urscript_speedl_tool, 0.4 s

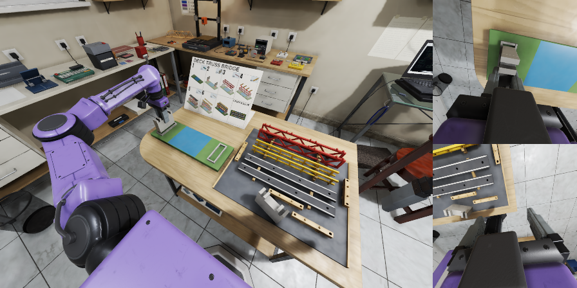R 401 304 80, 0 100 0, 84 0 -54, 94. L -267 457 585, 0 100 0, 84 0 -54, 27. Head 32 48. Camera 546, 0 74 67, 100 0 0

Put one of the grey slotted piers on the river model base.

speedl(in_tool([0.000, 0.000, 0.000, 0.00, 0.00, 0.00]), a=5) # right
rq_move(0) # right
speedl(in_tool([0.003, 0.000, 0.008, 0.04, 0.00, 0.00]), a=5) # left
rq_move(255) # left
set_head([0.00, 0.00])
